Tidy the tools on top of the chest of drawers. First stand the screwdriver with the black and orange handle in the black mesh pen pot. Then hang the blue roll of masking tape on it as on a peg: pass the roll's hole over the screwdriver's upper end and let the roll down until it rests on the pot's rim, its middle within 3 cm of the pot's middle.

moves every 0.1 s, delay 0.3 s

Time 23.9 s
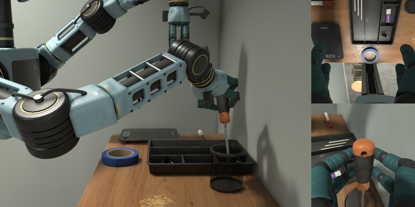C511 R545542462547550573588474461019t519484630i519518630m481520631r481480631e456538386 L520511508500600500500500400112t519566631i519434631m481434631r481566631e453481538

R498514499
R499510500t499515494i501474487m501470484r501529485
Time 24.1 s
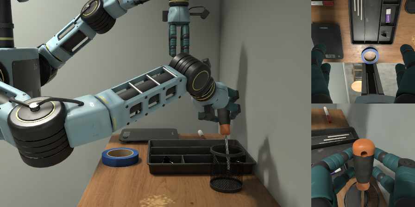C511 R545549460547550573588474461019t519484630i519518630m481520631r481480631e454541385 L520511508500600500500500400112t519566631i519434631m481434631r481566631e453481538

R499505500t500505498i500491497m500489496r500511496
R499502500500500500500t500499500i500501500m500501500r500499500
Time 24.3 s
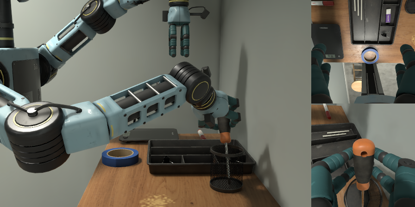C511 R545553459547550573588474461019t519484630i519518630m481520631r481480631e453543384 L520511508500600500500500400112t519566631i519434631m481434631r481566631e453481538

Rt500497500i500503500m500503500r500497500
Rt500496500i500505500m500505500r500496500
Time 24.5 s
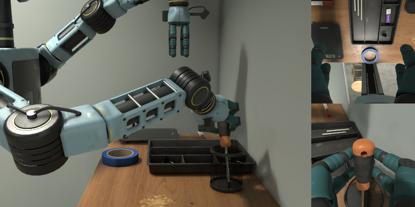C511 R545555459547550573588474461019t519484630i519518630m481520631r481480631e453543384 L520511508500600500500500400112t519566631i519434631m481434631r481566631e453481538

Rt499482501i500517501m500516500r500484500
R499499501t499479500i500518500m500514500
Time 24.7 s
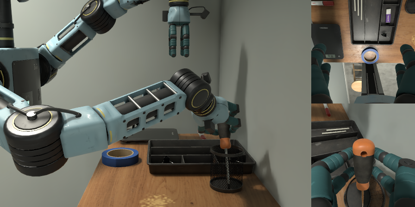C511 R545556459547550573588474461021t520482630i519520630m481521631r481479631e453544384 L520511508500600500500500400112t519566631i519434631m481434631r481566631e453481538

Rt499484500i500512500m500510500r500490500
Rt500496500i500504500
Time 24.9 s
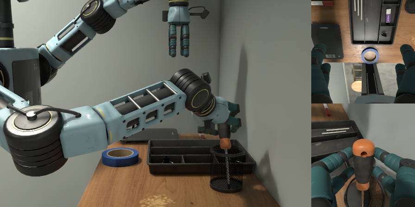C511 R545556459547550573588474461025t520480630i519521630m481523631r481477631e453544384 L519511508500600500500500400112t519566631i519434631m481434631r481566631e453481538

R498499501
hold
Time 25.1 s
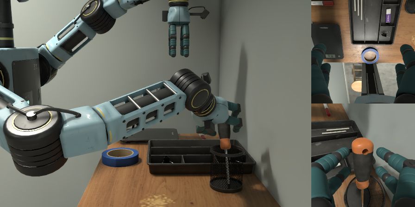C511 R545556459547550573588474461048t519468631i519532631m481533631r481468631e453544384 L520511508500600500500500400112t519566631i519434631m481434631r481566631e453481538

hold
Rt500501500
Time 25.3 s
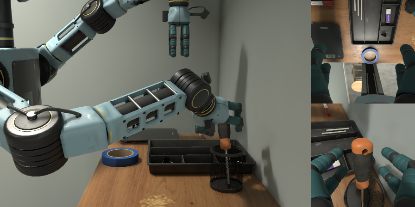C511 R545556459547550573588474461058t519462631i519536631m481536631r481464631e453544384 L520511508500600500500500400112t519566631i519434631m481434631r481566631e453481538

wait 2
R496495497t500488500i500512500m500512500r500488500 L493500507
R493490492t500478500i500524500m500524500r500476500 L487500514e494492525
R487482484t500472500i500525501m500525501r500475501 L477500525
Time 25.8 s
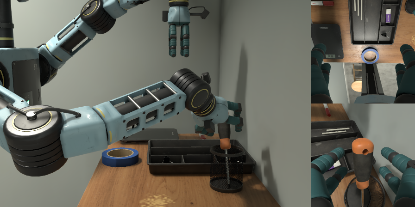C511 R545556459547550573588474461056t519464631i519536631m481536631r481464631e453544384 L520511508500600500500500400112t519566631i519434631m481434631r481566631e453481538

R481476479500500501500i500521499m500521499r500479499 L468499535
R474476482498501502500i500512499r500488499 L461499543
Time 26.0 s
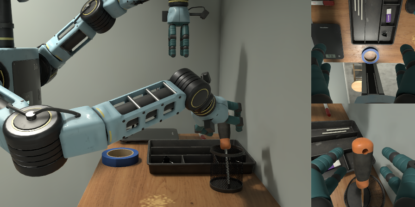C511 R545555458547550573588474461066t519459631i519540631m481541631r481460631e453544384 L519511509500600500500500400112t519566631i519434631m481434631r481566631e453481539

R467481490496501505500 L457499548
R459492506493501508500 L455499550e468498561
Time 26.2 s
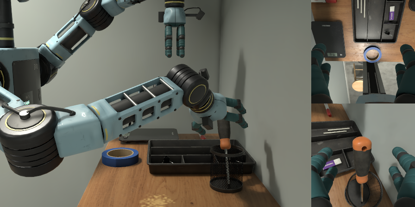C511 R543552455547550573588474461101t519440632i519557632m481558632r481443632e451543382 L515511513500600500500500400112t519566631i519434631m481434631r481566631e451478546

R453504520491502511500 L455499551
R449512532489503513500 L457500549e471513555
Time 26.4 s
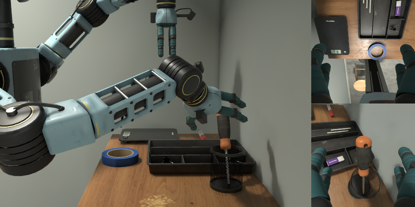C511 R539548452547551572588475460112t519434631i519564631m481564631r481436631e449541378 L509511520501600500500500400112t519566631i519434631m481434631r481566631e446475556

R446516537488503514500 L460500545e475518548
R445517539487503514500 L468500536
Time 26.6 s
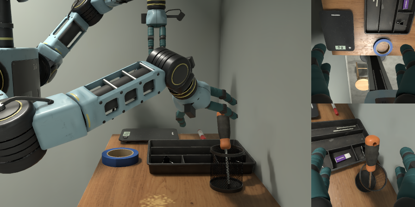C511 R532547453545556569589477461112t519434631i519566631m481565631r481434631e446539375 L501511528501600500500500400112t519566631i519434631m481434631r481566631e439473567

R445517538486504514500 L477500526
R445517538486504514500 L487499515
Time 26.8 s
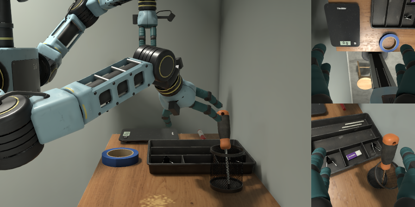C511 R523549458542564565590482460112t519434631i519566631m481565631r481434631e445537374 L494511536501600500500500400112t519566631i519434631m481434631r481566631e434475577

R445518538486504514500e525491525
R445518538486504514500
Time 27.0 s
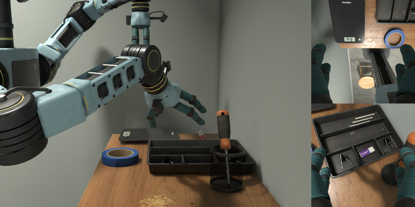C511 R514552465538571559590486459112t519434631i519566631m481566631r481434631e447536375 L489511542501600500500500400112t519566631i519434631m481434631r481566631e429478584

R446517538486505513500
R445517538486505513500
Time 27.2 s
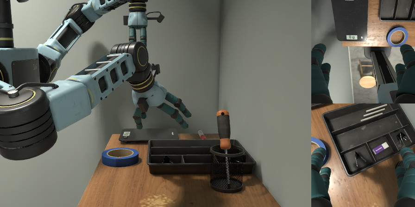C511 R505556471533579552590489458112t519434631i519566631m481566631r481434631e450535377 L487511545501600500500500400112t519566631i519434631m481434631r481566631e427480587

R446518538487505512500
R452521535488504511500
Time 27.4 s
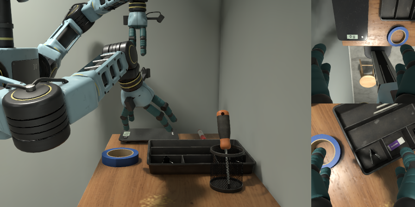C511 R495559477528585544590493456112t519434631i519566631m481566631r481434631e454534382 L487511545500600500500500400112t519566631i519434631m481434631r481566631e427480587

R461526531490503509500
R475532524493502507500
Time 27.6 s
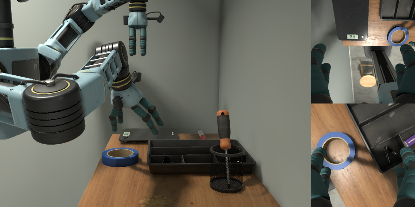C511 R486562484523590536589496454112t519434631i519566631m481566631r481434631e459532389 L487511545500600500500500400112t519566631i519434631m481434631r481566631e427480587

R487535518496502504500
R495531511498501502500
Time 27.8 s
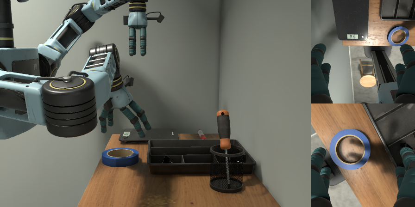C511 R478566489518594529588498452112t519434631i519566631m481566631r481434631e464532397 L487511545500600500500500400112t519566631i519434631m481434631r481566631e427480587

R499524506
R500514503
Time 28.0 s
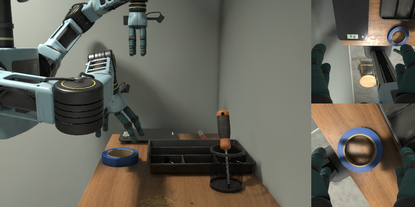C511 R474572494515596525587499451112t519434631i519566631m481566631r481434631e466533404 L487511545500600500500500400112t519566631i519434631m481434631r481566631e427480587

hold
hold
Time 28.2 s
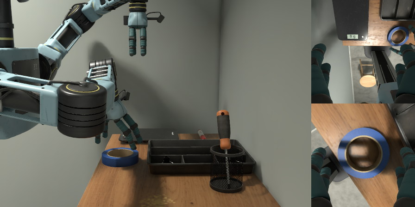C511 R474577496514596523587500450112t519434631i519566631m481566631r481434631e467535407 L487511545500600500500500400112t519566631i519434631m481434631r481566631e427480587

hold
hold
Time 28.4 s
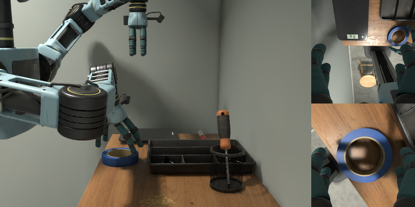C511 R474579496514596523587500450112t519434631i519566631m481566631r481434631e466537408 L487511545500600500500500400112t519566631i519434631m481434631r481566631e427480587

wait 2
R499499498 L497499498
hold
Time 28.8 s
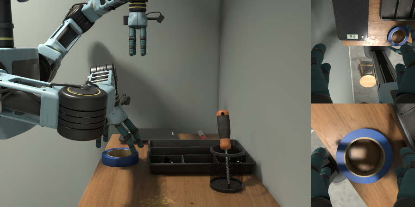C511 R474580496514596523587500450112t519434631i519566631m481566631r481434631e466537408 L487511545500600500500500400112t519566631i519434631m481434631r481566631e427480587

hold
hold
R500500499
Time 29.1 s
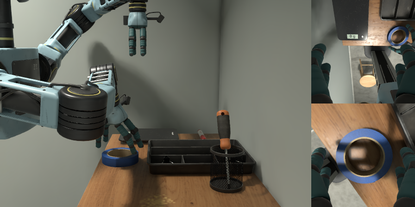C511 R474580496514596523587500450112t519434631i519566631m481566631r481434631e466537407 L487511545500600500500500400112t519566631i519434631m481434631r481566631e427480587

hold
hold
hold
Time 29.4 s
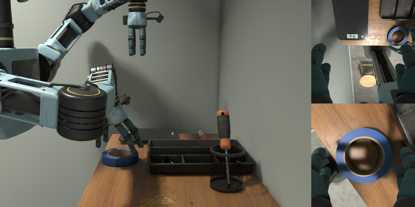C511 R474580496514596524587500450112t519434631i519566631m481566631r481434631e466537407 L486511545500600500500500400112t519566631i519434631m481434631r481566631e427480587

R499499500
R500500501
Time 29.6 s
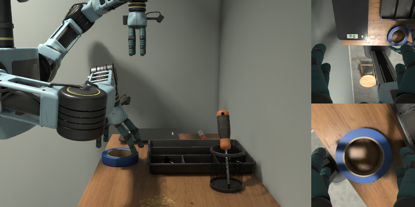C511 R474580496514596523587500450112t519434631i519566631m481566631r481434631e466537407 L487511545500600500500500400112t519566631i519434631m481434631r481566631e427480587

R501503501
R501508500
R500513500
R499516500
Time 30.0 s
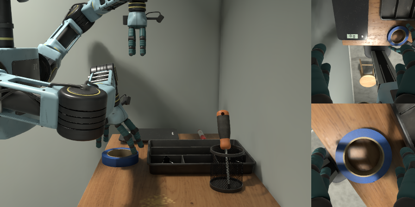C511 R474580496514596523587500450112t519434631i519566631m481566631r481434631e466537407 L487511545500600500500500400112t519566631i519434631m481434631r481566631e427480587

R499517500
R499515499
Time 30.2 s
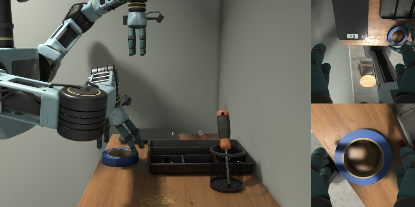C511 R475581496514596523587500450112t519434631i519566631m481566631r481434631e466537408 L487511545500600500500500400112t519566631i519434631m481434631r481566631e427480587

R499511499
hold
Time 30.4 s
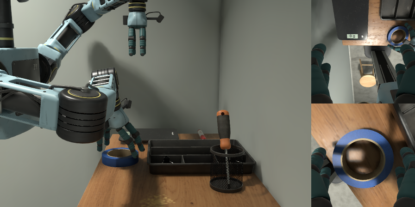C511 R475583497514596523587500450112t519434631i519566631m481566631r481434631e466539408 L487511545500600500500500400112t519566631i519434631m481434631r481566631e427480587

hold
hold
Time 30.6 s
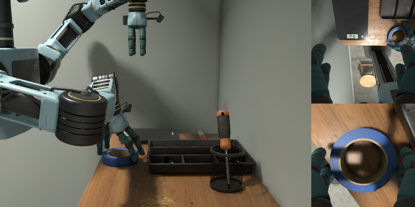C511 R475586497514596523587500450112t519434631i519566631m481566631r481434631e466540408 L487511545500600500500500400112t519566631i519434631m481434631r481566631e427480587

Rt500506500i500494500m500494500r500506500
Rt500512500i500488500m500488500r500513500
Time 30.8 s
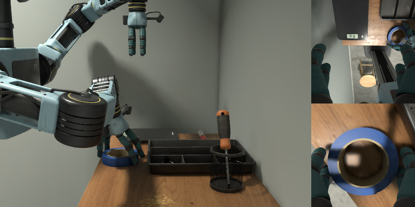C511 R475588497514596523587500450112t519434631i519566631m481566631r481434631e466540407 L487511545500600500500500400112t519566631i519434631m481434631r481566631e427480587

Rt500512500i500488500m500488500
Rt500503501i500499501m500499501r500501501
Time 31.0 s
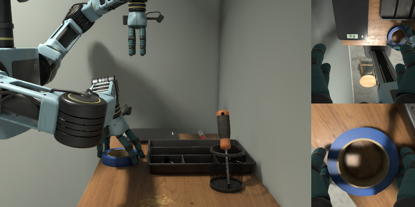C511 R475588497514596523587500450112t519434631i519566631m481565631r481434631e466541407 L487511545500600500500500400112t519566631i519434631m481434631r481566631e427480587

Rt500503503i500490504m500489504r500510504
Rt500511504i500478505m500478505r500521505
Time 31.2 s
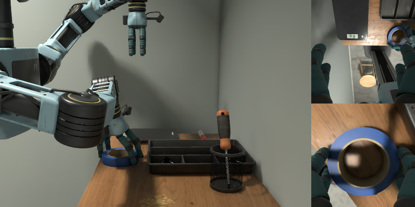C511 R475588497514596523587500450101t519442631i519560631m481559631r481440631e466541407 L487511545500600500500500400112t519566631i519434631m481434631r481566631e427480587

Rt500516503i500472504m500471504r500528504
Rm500473503
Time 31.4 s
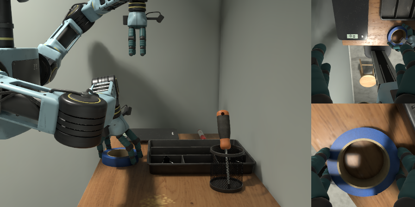C511 R475588497514596523587500450102t519442631i519560631m481560631r481440631e466541407 L487511545500600500500500400112t519566631i519434631m481434631r481566631e427480587

hold
hold
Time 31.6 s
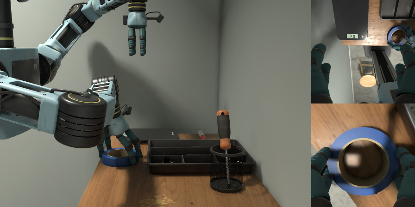C511 R475588496514596524587500450098t519444633i519558632m481558632r481442632e466540407 L486511545500600500500500400112t519566631i519434631m481434631r481566631e427480587

R499494499
R500485499
R504470497
R509458495
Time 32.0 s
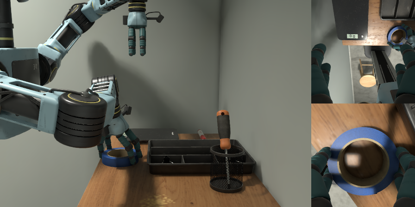C511 R475588496514596523587500450098t519444633i519558632m481558632r481442632e466540407 L487511545500600500500500400112t519566631i519434631m481434631r481566631e427480587

R518449491500500499500
R526446488
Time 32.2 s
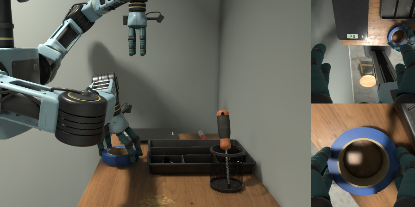C511 R475585496514596523587500450098t519444633i519558632m481558632r481442632e466540407 L487511545500600500500500400112t519566631i519434631m481434631r481566631e427480587

R531445485500500499500
R534446483500500499500
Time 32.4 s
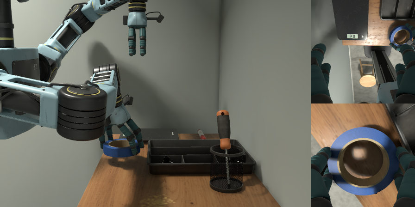C511 R477578496514596524587500450098t519444633i519558632m481558632r481442632e466537407 L487511545500600500500500400112t519566631i519434631m481434631r481566631e427480587

R537448482500500498500
R539450481500500498500
